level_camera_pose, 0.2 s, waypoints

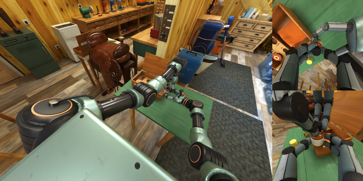R 266 587 481, -56 27 78, 81 0 58, 25, tips 0 -22 145, 12 21 146, -12 21 145. L 265 546 484, 0 100 0, 22 0 -98, 11, tips 0 14 144, 12 -13 145, -12 -16 146. Base. Camera 758, 1 77 64, 100 -1 0
R567647370444527578581500558025t500500500i500500500m500500500 L566637371500600500522500402011t500500500i500500500m500500500 B500500500

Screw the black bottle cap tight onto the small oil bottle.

R566647370444526578581500558011t500532484i500473488m500473488 L566636371500600500476500403000t500475487i500518492m500522490
